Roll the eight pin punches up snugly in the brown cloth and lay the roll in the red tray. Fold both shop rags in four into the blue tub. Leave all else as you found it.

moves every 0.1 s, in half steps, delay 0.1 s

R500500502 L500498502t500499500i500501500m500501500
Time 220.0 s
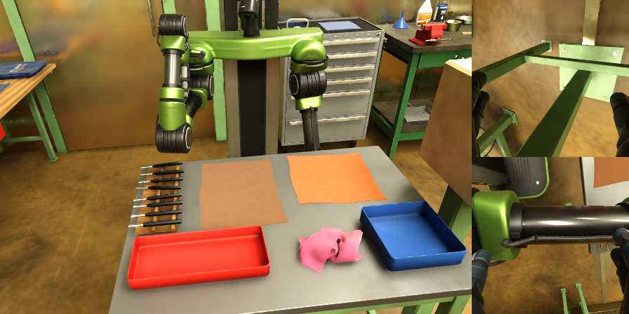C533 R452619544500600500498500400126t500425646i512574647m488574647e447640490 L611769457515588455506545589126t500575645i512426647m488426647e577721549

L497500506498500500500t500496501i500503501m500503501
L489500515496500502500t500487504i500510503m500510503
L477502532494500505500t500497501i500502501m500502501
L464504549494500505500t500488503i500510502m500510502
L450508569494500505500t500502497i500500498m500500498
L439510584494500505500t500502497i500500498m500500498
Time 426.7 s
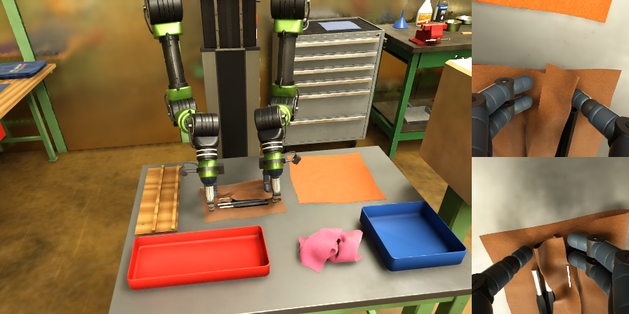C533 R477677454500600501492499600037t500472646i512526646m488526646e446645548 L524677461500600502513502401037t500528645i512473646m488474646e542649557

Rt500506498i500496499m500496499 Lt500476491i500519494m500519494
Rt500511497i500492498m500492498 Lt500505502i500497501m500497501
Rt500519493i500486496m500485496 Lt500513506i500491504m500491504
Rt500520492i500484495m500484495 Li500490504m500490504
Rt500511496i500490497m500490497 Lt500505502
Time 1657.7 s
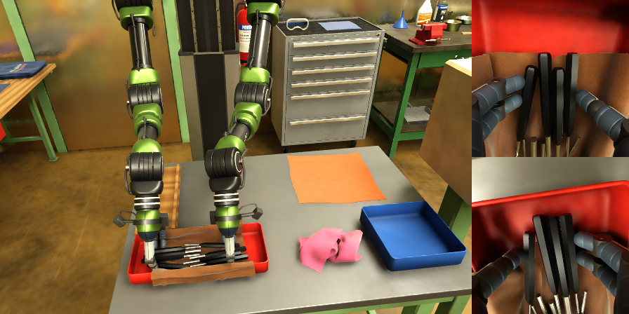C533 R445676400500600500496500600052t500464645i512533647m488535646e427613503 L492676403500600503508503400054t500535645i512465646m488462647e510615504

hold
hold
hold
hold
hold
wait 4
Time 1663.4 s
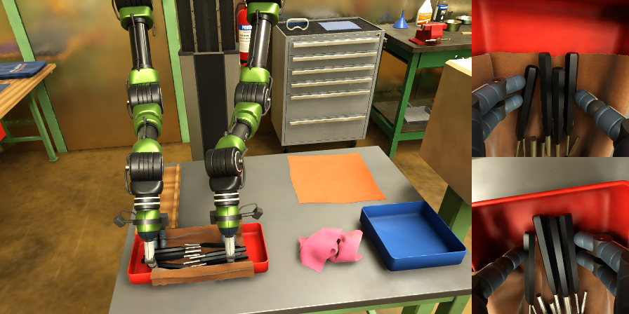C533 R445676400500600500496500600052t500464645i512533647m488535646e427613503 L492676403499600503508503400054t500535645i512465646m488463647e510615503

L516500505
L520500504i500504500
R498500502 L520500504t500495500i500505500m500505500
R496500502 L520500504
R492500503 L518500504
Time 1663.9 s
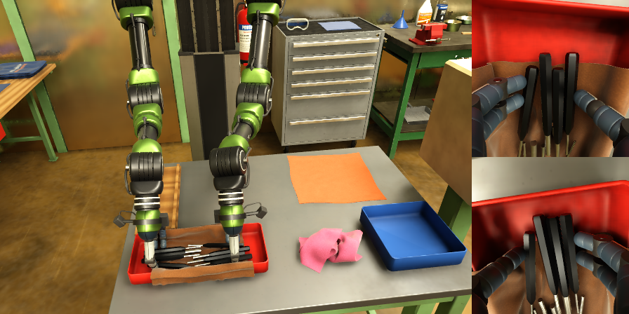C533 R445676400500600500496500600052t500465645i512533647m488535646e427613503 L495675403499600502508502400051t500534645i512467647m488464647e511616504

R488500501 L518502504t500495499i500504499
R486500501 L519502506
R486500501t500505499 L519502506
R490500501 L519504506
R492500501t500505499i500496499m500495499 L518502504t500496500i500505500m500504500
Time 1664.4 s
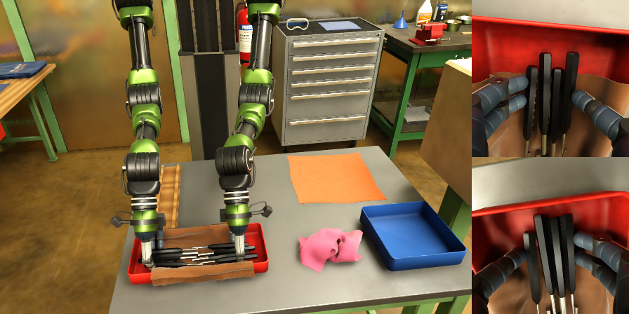C533 R443676400500600500496500600049t500466645i512533647m488533646e426613503 L498675403499600502508502400047t500531644i512468646m488467647e513617505

Ri500496500 L516502505t500496500
Ri500496500 L516502505
Ri500496500 Lt500502501i500500501m500501500
Rt500505500 L510504503
Rm500496500 L506504503i500499500
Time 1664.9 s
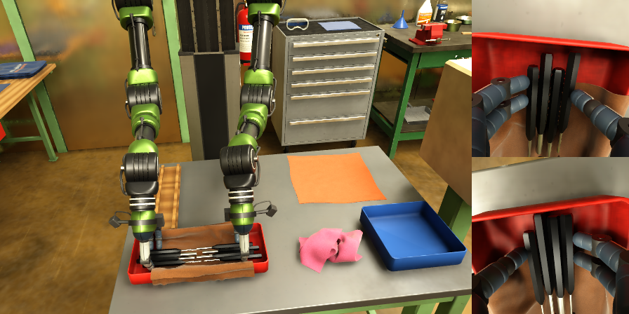C533 R442676400500600500496500600048t500467645i512532647m488532646e426613503 L500675404499600502508502400045t500531645i512469647m488469647e514618506

Lm500501500
hold
Ri500496499
hold
hold
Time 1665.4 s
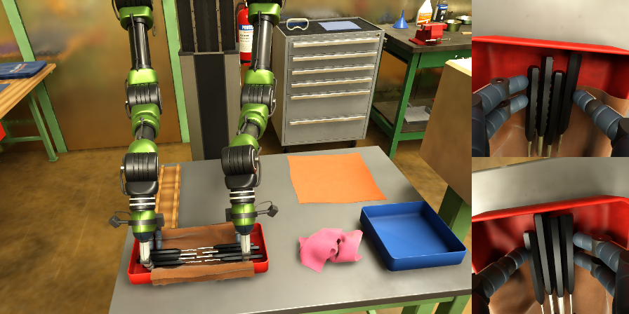C533 R442676400500600500496500600047t500467645i512532647m488532646e426613503 L501675404499600502508502400048t500533646i512468647m488468647e514618506

Lt500499500i500501500
hold
Lm500502500
Lt500501500i500499500m500500499
hold
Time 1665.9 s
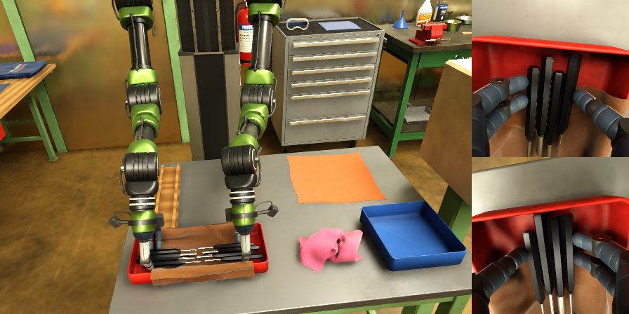C533 R442676400500600500496500600047t500467645i512532646m488532646e426613503 L501675404499600502508502400048t500533646i512468647m488469647e514618506

Lt500502500i500497500m500498500
L500502502m500498500
L500502502t500503500i500497500m500496500
R500500502 Lt500503500
L500500502t500504500i500497500m500496500
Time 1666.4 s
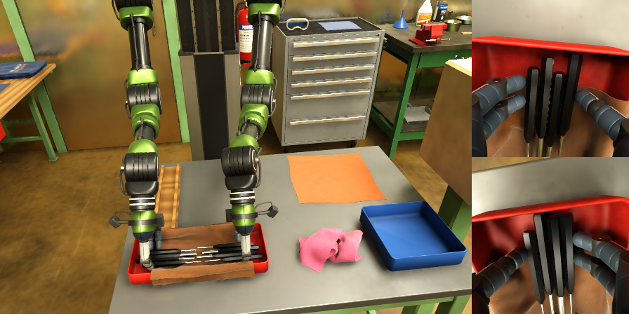C533 R442676400500600500496500600047t500467645i512532646m488532646e426613503 L501676404500600503508503400054t500536646i512465647m488465646e514618506

Lt500502500m500498500
hold
R500502502t500501500i500499500m500499500 Lt500499500
R502502502
R504502502
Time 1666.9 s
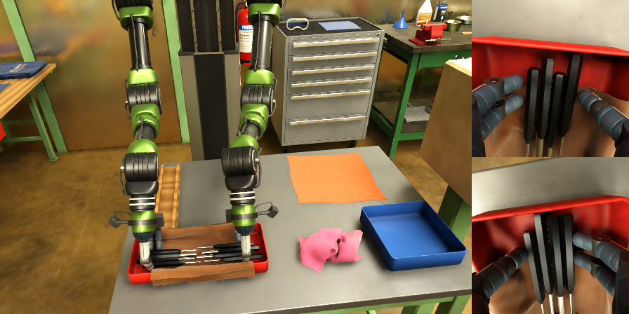C533 R442676400500600500496500600047t500467645i512532646m488532646e426613503 L501676404500600502508502400058t500538646i512463647m488463646e515618506

R506502503
R508502503i500498500m500498500
R508502503m500498501
R510500503m500497501
R510500503i500497500
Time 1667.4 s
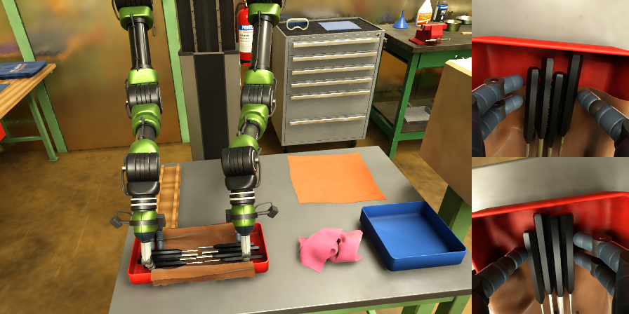C533 R443676399500600500496500600048t500467645i512532647m488532647e426612502 L501676404500600502508502400058t500538646i512463647m488463646e514618506

R510500505t500502500
R510502505t500503500i500497500
R510502505i500497500
R508502503m500497499
Rt500504500 L500500502
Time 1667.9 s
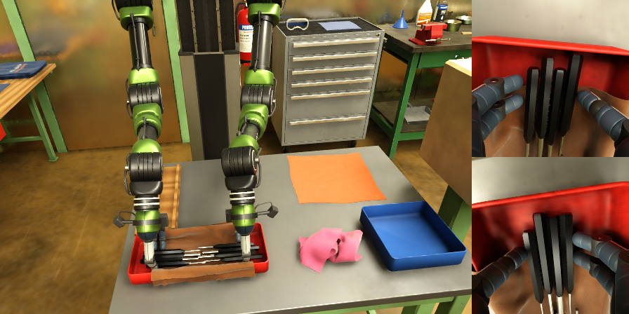C533 R445676400500600500496500600048t500466646i512532647m488532647e427612502 L501676404500600502508502400058t500538646i512463647m488463646e514618506

R504502504m500497499
hold
Ri500497499
Rt500505499
hold
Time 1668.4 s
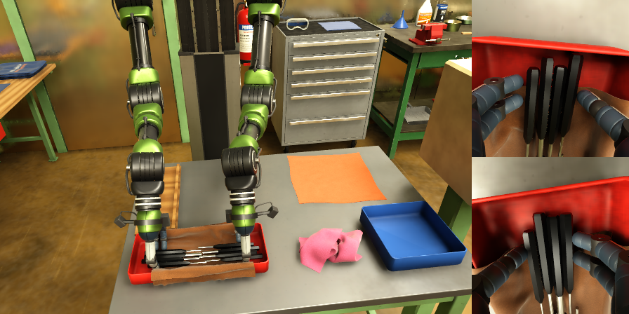C533 R446676400500600499496500600048t500467646i512531647m488531647e427612502 L501676404500600502508502400058t500538646i512463647m488463646e515618506

Ri500497499
Ri500496500
Rt500505500m500496500
Lt500499500i500501500
Rm500496499 Lt500496499i500503500m500503500
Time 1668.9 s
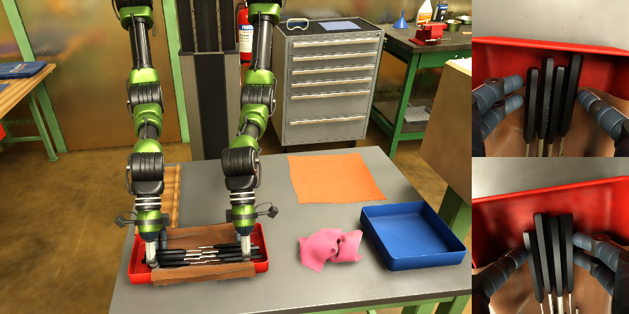C533 R446676400500600500496500600047t500467646i512532647m488532647e428612502 L501676404500600502508502400058t500538646i512463647m488463646e515618506

R498502502i500496499 Lt500498500i500502500
R496502502m500496499 Lt500497500i500503500
R494504503t500506499 Lt500493499i500505499m500505500
Ri500496499 Lt500489498i500508499m500508499
R494504503 Lt500500501i500501500m500501500
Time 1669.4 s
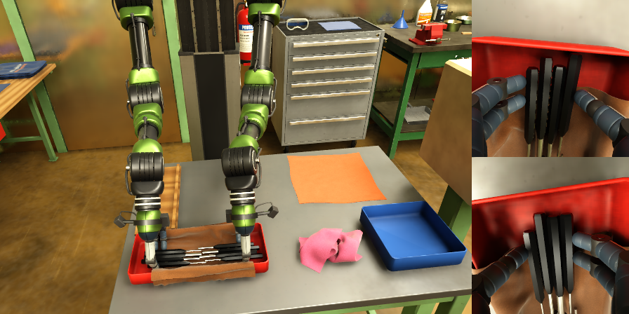C533 R445676400500600499496501600047t500467646i512531647m488531646e427612502 L501676404499600502508502400050t500533645i512467646m488467646e515618506

Lt500502501
Lt500500501i500501500m500501500
Rt500506499 Lt500499500m500502501
R498504502i500495500m500495500 L500500500t500496499i500502500m500502500
R498504500 Lt500492498i500505499m500505499
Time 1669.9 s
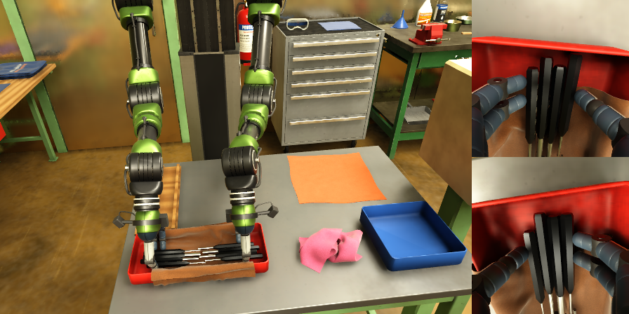C533 R445676399500600499496501600047t500468646i512532646m488532646e427612502 L501676404500600502508502400051t500535646i512467646m488467647e515618506

R500504500 Lt500488497i500509498m500508498
R500504498m500494499 Lt500490498i500508499m500507499
Ri500494499 Lt500496500i500504500m500504500
R500504498t500505499 Lt500496500
hold
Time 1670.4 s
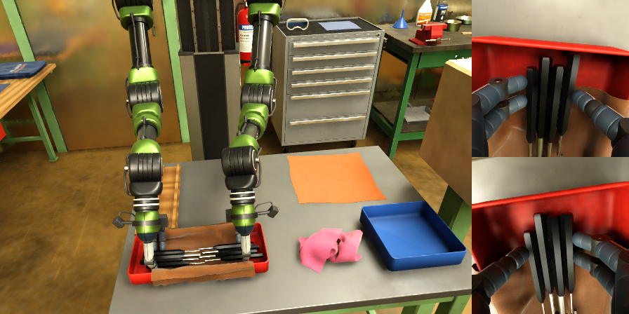C533 R445676399500600500496500600046t500468646i512531647m488532647e427611501 L501676404500600502508502400048t500532645i512467646m488467646e514617506

R502504502 Lt500495499
L498502502
R504506504
R506506503 L496502502
R508506503
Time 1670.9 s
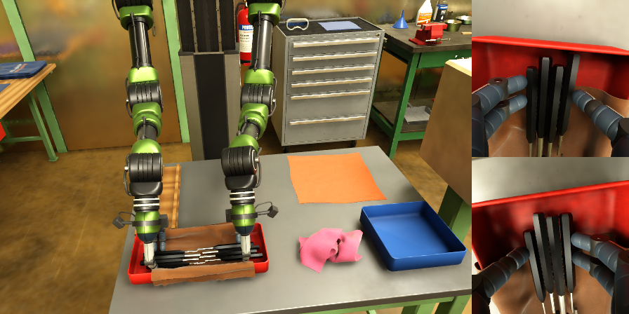C533 R445675399500600500496500600044t500469645i512530646m488531646e427611501 L501676404500600502508502400048t500532645i512467646m488467646e514617506

R510506503 L494502501
R510506503t500504499i500496499 L492502501
R512506505 L490502501
R512506505t500503500i500497500 L488502501
R512506505 L488502501
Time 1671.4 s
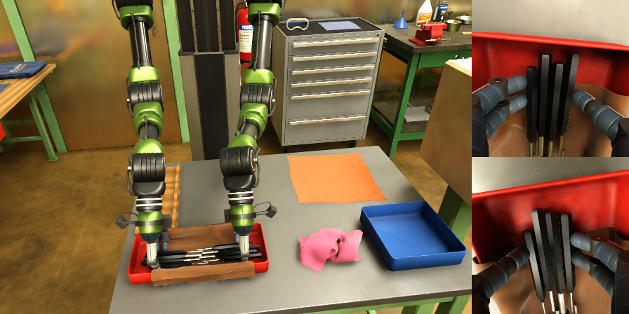C533 R447675399500600499496501600044t500469645i512530646m488530646e428610501 L500676404500600502508502400047t500532645i512467646m488468646e514617505

R512506505 L486502501
R512506505i500498500 L486502501
R512506505t500503500m500497500 L486502501
R512506505 L488504501t500501501i500502500m500501500
R512506503i500499500 L490504501m500501500
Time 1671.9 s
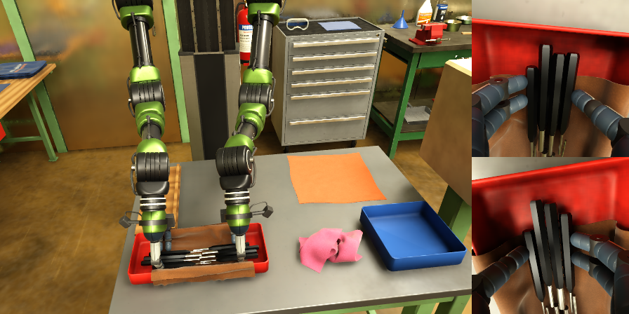C533 R449675399500600499496501600044t500468645i512530646m488530646e429610501 L498675403500600502508502400046t500531645i512468646m488468646e513617505

R510506503 L490504503t500501501
R510506503t500502500 L492504503i500502500
Ri500499500m500498500 L492502503i500503500m500502500
R506506505
Ri500499500 Lt500498500
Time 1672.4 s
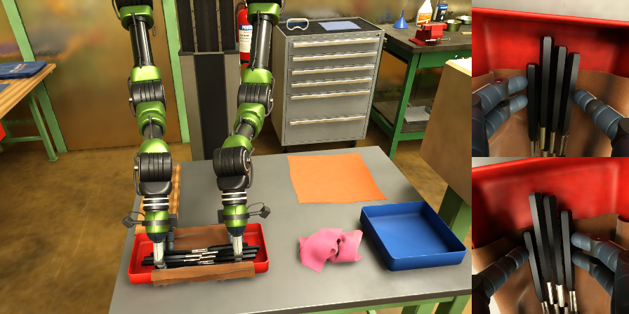C533 R451675399500600499496501600045t500468645i512530647m488531647e430610500 L496676403500600502508502400049t500534646i512468647m488468647e512617505

Li500503500
R502504504 L498502502t500497499i500503500m500502500
hold
Lt500496499i500504500m500503500
hold
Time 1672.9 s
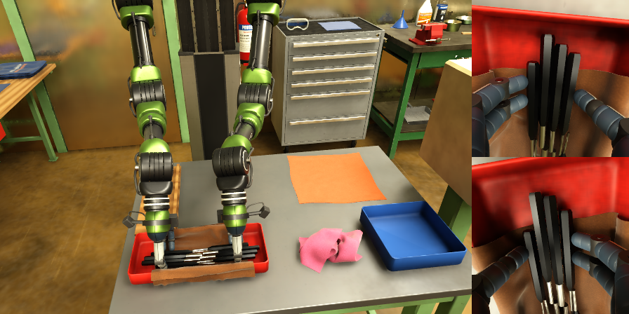C533 R451675399500600499496501600046t500468645i512531647m488531647e430610501 L496676403500600502508502400049t500534646i512468647m488468647e512617505

hold
Ri500499500 Lt500496500
Lt500495500
hold
Li500505499
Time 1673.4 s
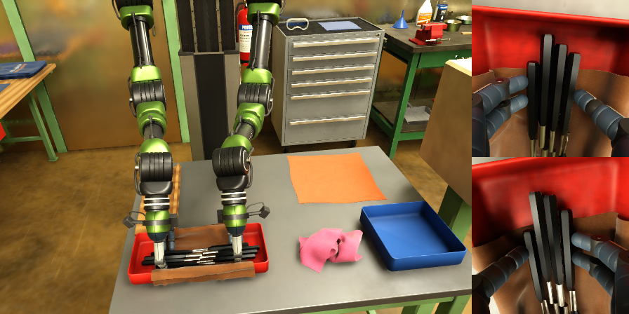C533 R451675399500600499496501600046t500468645i512531647m488531647e430610501 L496676403500600502508502400048t500533646i512468647m488468647e512616505

Rt500503500 Lt500495499
Ri500500499m500498499 Lm500504499
Lt500494499
R500504502 L500502502
R498502502i500499500m500498500 Li500505499
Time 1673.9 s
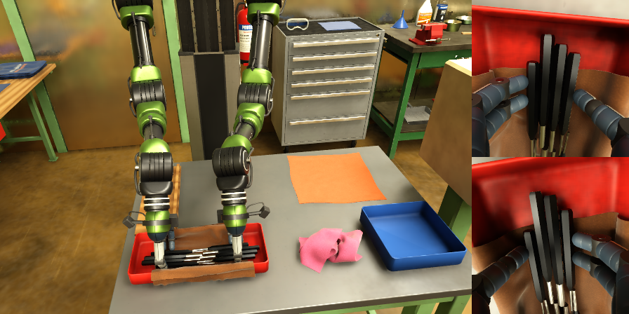C533 R451675399500600499496501600046t500468646i512531646m488531646e430610500 L496676403500600502508502400047t500533646i512468647m488469647e512616505

L502502504
R498502502 Lt500494499
R498502500m500497500 L501502506i500506499
hold
R500502498 L501502506
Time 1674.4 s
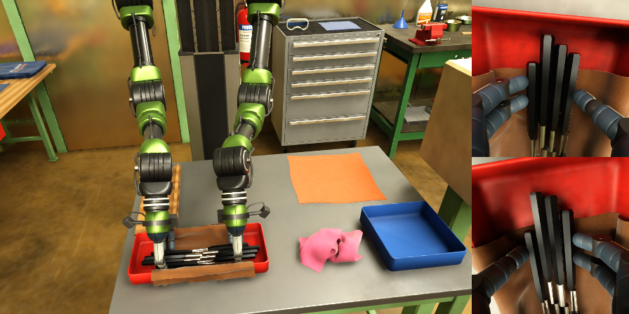C533 R451675399500600500496500600046t500468646i512532646m488532646e430610500 L496676404499600502508502400047t500533646i512469647m488469646e512617505

Rt500502500i500498501 Lt500493499
Rm500496500
L500502504
Ri500497500 Lm500504500
hold
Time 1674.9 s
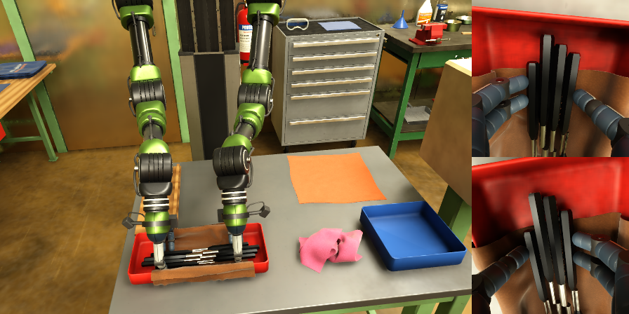C533 R451675398500600500496500600046t500468646i512531647m488532647e430609500 L496676404499600502508502400047t500533646i512469647m488469646e512617505

Rm500495500
Lt500492498i500506499
Rt500501500 Lt500493498i500505499m500503499
Rt500499500i500500499m500497500 Lt500495498i500504499m500502499
Rt500501500i500499499m500496499 L500502502500498500500t500495499
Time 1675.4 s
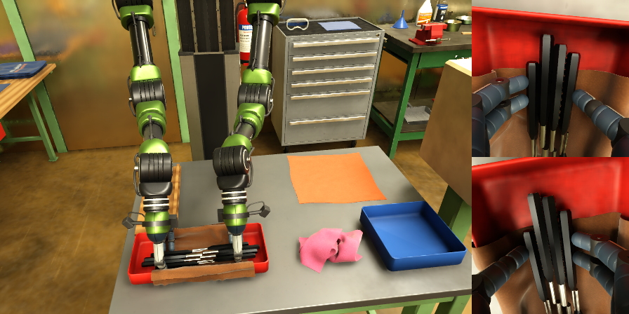C533 R451675398500600500496500600046t500468646i512531647m488531647e430609500 L496675404499600502508502400046t500532645i512468647m488469647e512617505

R500502504t500498500i500503500m500500499 Lt500498500i500501500m500499500
R501502506498500500500t500500499i500501500m500498499 L498504502t500497500i500503500m500500501
Rt500496500i500505500m500503500 L498506502500498500500t500502500i500498500m500495500
R501500506t500496500m500504500 Lt500504501i500497500m500495500
R503500506t500496500m500504500 L496504502t500504501i500497500m500495500
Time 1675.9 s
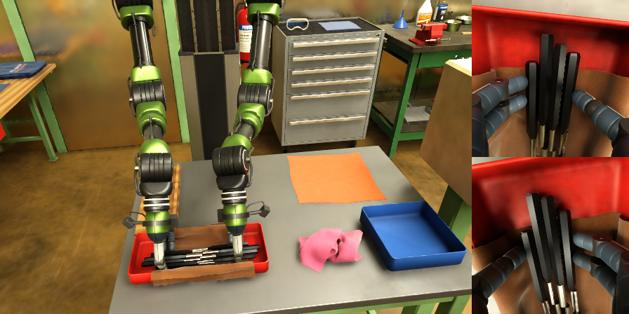C533 R451676399500600499496501600052t500464645i512534646m488532646e430610500 L496676404499600502509502400049t500533645i512467646m488466647e512617505

R506498505m500503500 L494502501t500504501i500497500m500498500
R510498505t500499500 L488498499t500503500
R514498505t500501500 L484498499
R518498504 L482498500498500500500t500502500
R522498504 L480498500
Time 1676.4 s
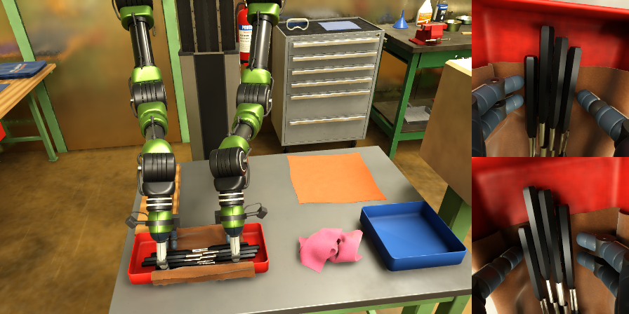C533 R453676399500600499496501600057t500462645i512536646m488536646e431610501 L494676403499600502509502400057t500538646i512464646m488463647e512616505

R522498504 L480498500t500499500
R522498504 L478498500t500499500
R518498504 L482498502
R514498503i500499500m500499500 L484498501t500499500i500501500m500501500
R508498503t500502500i500498500m500498500 Lt500497500i500502500m500502500
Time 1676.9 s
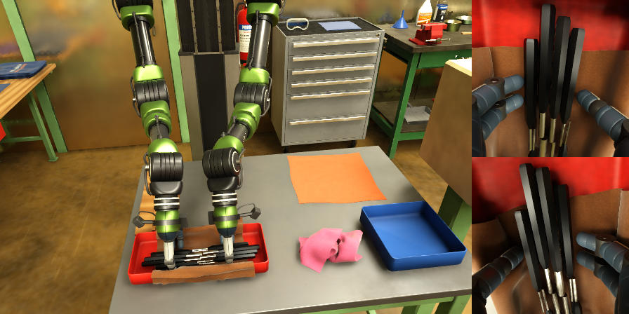C533 R457676399500600499496501600056t500462645i512536646m488536646e433609501 L490676403499600502509502400057t500537646i512464646m488463647e510616504

Rt500506499i500496500m500496500 Lt500494499i500505500m500505500
R502500502t500502500i500499500m500499500 Lt500493499i500506500m500506500
Rt500505500i500496500m500496500 Lt500493499i500506499m500506499
Rt500506500i500496500m500496500 Li500506499m500506499
R500500500t500506499i500496499 Lt500501500i500500501m500501500
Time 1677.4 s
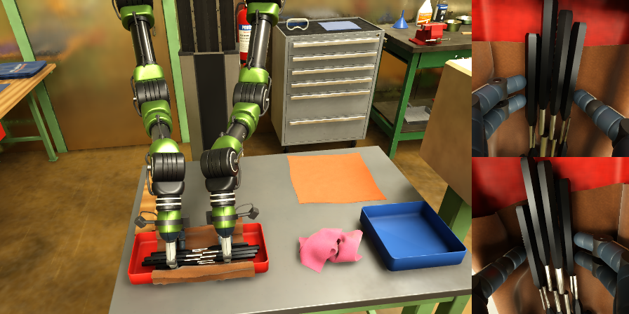C533 R458676399500600499496501600050t500466645i512533646m488533646e433608500 L490676403499600502509502400050t500533645i512466646m488467647e509615504

Rt500506499i500495499m500495499 Lt500497500i500502500m500503500
R500502500 Lt500493499i500505499m500505499
Li500506499m500506499
Rm500495500 L498500504t500493499
hold
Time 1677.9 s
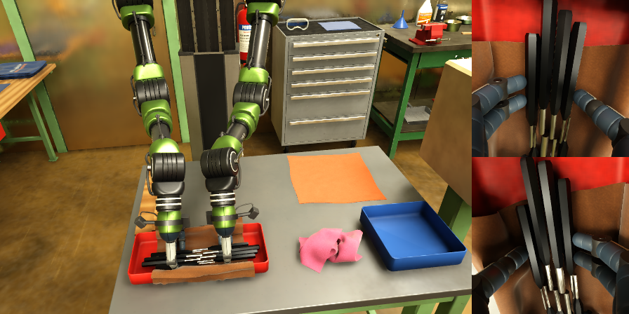C533 R458676399500600499496501600047t500468645i512532646m488533646e433608500 L490676403499600502509502400049t500533645i512467646m488467647e509615504

R498502500 L499500506
L501498506
L501498508t500493499
hold
L501500506
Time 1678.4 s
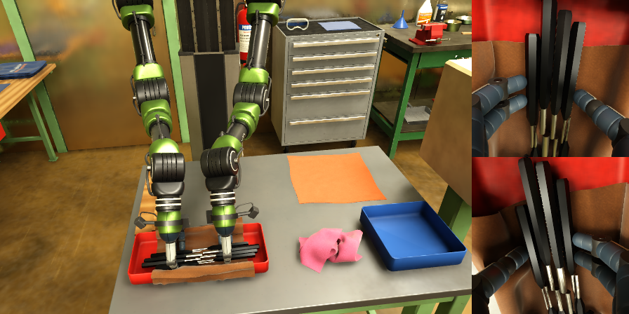C533 R458676398500600499496501600047t500468645i512532646m488533647e433607499 L490676403499600501509501400049t500533645i512467646m488468647e509616504

Lt500494499i500504499m500504499
Rm500494499
hold
Li500503500m500503500
hold
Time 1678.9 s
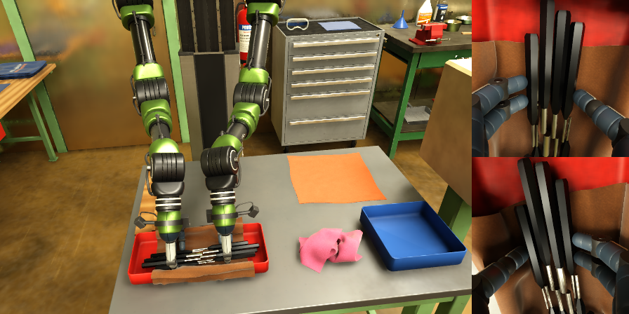C533 R458676398500600499496501600047t500468645i512531646m488533646e433607499 L490676404499600501509501400048t500533645i512468646m488469646e509616505

hold
hold
hold
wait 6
R498502502
R496502502 L502500504
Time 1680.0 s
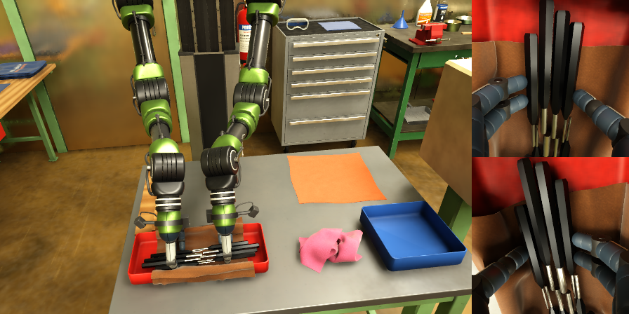C533 R458676398500600499496501600047t500468645i512531646m488533646e433607499 L490676404499600501509501400048t500533645i512467646m488469646e509616505

hold
hold
R496500502 L502500502
hold
hold
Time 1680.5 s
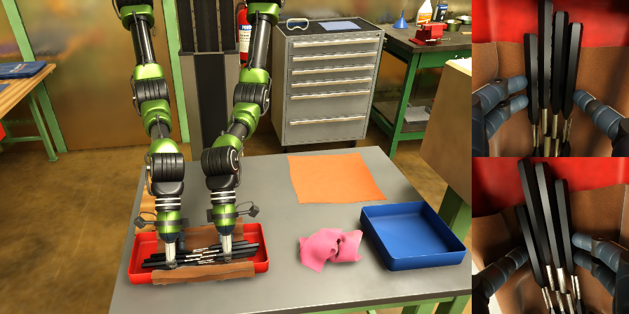C533 R458676398500600499496501600047t500468645i512531646m488533646e433608499 L490676404499600502509502400047t500533645i512467646m488469646e509616505

Li500504500
hold
hold
hold
hold
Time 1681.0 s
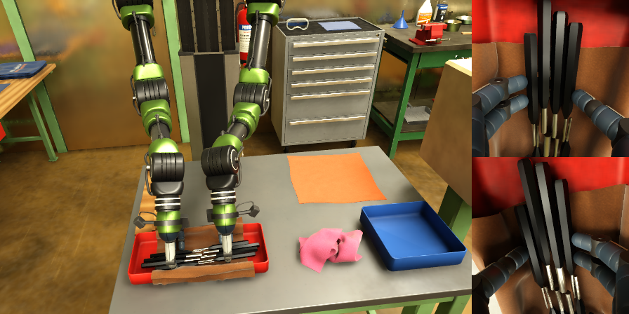C533 R458676398500600499496501600046t500468645i512531646m488532646e433608499 L490675404499600502509502400046t500532645i512468647m488469646e509616505

Li500504499
Ri500497500
hold
hold
R498504502502502500500 L502502502500502500500
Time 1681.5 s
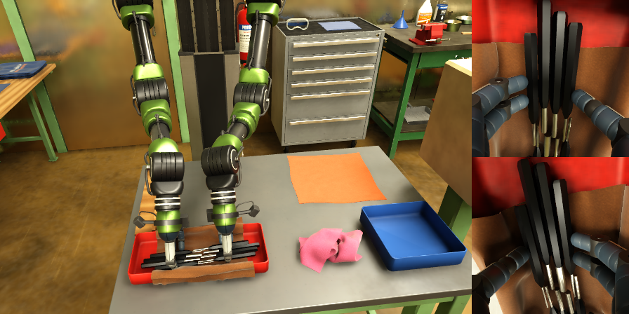C533 R457675398500600499496501600045t500469645i512530646m488531646e433608499 L490675404499600502509502400046t500532645i512468646m488469646e509616505

R498504504502504500500 L502502502500504500500
hold
R498504504500504500500 L500504502500504500500
R498504504500506500500 L500504502500504500500
L500504502500506498500
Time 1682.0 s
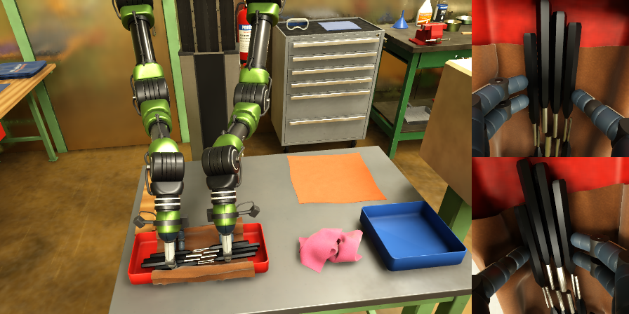C533 R457675398500600499498501600045t500469645i512530646m488531646e433607499 L490675404499600502507502400046t500531645i512468646m488469646e510616505

R498504502500506500500
R498504502 L500504502500506500500
R498504502500504500500
R498504504500504500500
L500504504500502500500
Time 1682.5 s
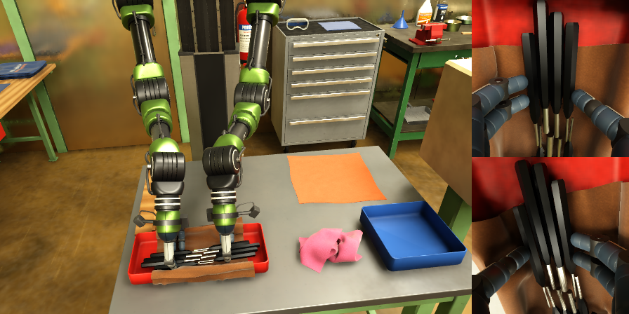C533 R457675398500600499501501600044t500469645i512530646m488532646e434607499 L490675404500600501504501400045t500531645i512468646m488470646e510616505

Lm500501500
hold
hold
Lt500498500i500502500
L500504502t500499500i500500501m500501500
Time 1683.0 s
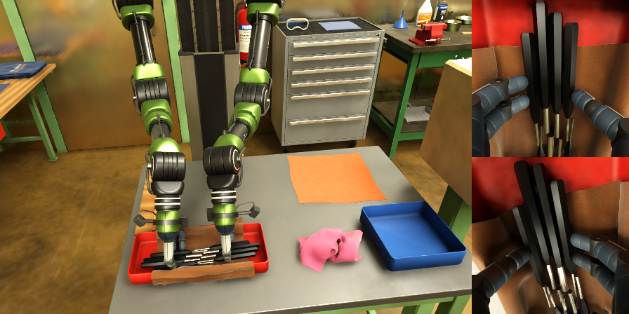C533 R457675399500600499502501600044t500469645i512530646m488531646e434607499 L490675404500600501504501400045t500531645i512468646m488470646e510616505

L500504502502498500500t500502500i500498500m500498500
Lt500501500i500499500m500499500
L498502502t500501500i500499500m500498500
L498500500502498500500
Lt500505500i500495500m500493500
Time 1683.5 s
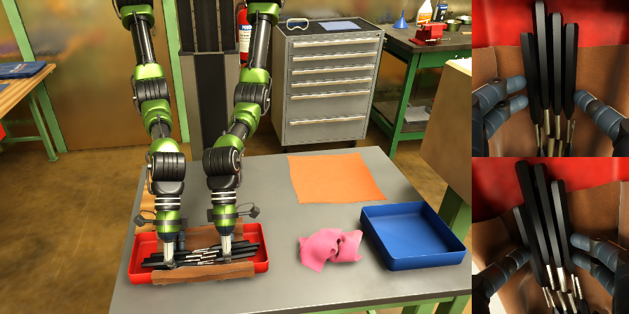C533 R457675398500600499502501600044t500469645i512529646m488531646e434607499 L490676404500600502505502400050t500534645i512466646m488468646e510616505

L496500500502498500500t500507500i500494500
L494500501500498500500t500507500
L492498501500498500500t500502500i500499500
R498504504 L490498501
L486498499500498500500
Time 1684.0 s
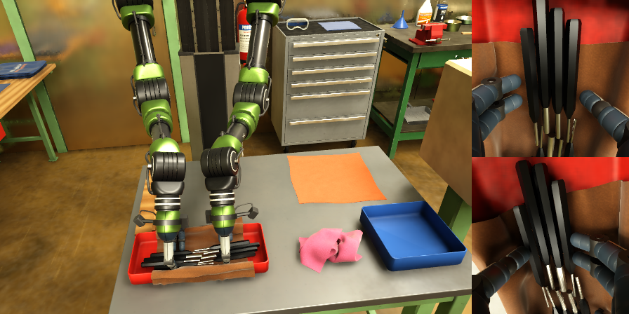C533 R457675398500600499502501600044t500469645i512529646m488531646e434608499 L489676404500600503506503400062t500540645i512461646m488462646e509615504

L484498499
L484498499500498500500
L486500501
L488500501t500499500m500501500
L492500503500498500500m500500501
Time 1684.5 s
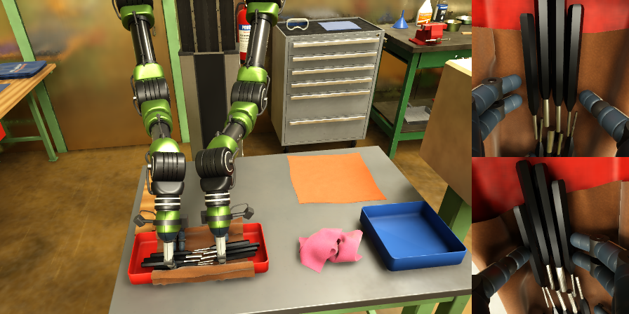C533 R457675398500600499502501600044t500469645i512529646m488531646e434607499 L486676403500600503507503400061t500540645i512461646m488462646e508614503

L494498503
Li500501500
L498498504502500500500
Rt500500501i500501501m500499501 L501498506t500496500i500503500m500504499
L501498506t500499500i500500501m500501499
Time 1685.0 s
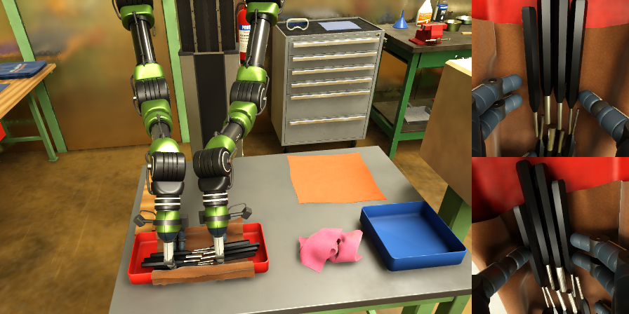C533 R457675398500600499502501600044t500469645i512529646m488531646e434607499 L485676404500600504508504400060t500539645i512462646m488462647e507614503

Rt500500501m500498500 L501498506t500495500i500504500m500504500
Rm500497500 L499498508t500499500i500501500m500501500
Lm500500501
Rm500496500 L499500508t500499500m500499500
Ri500499499
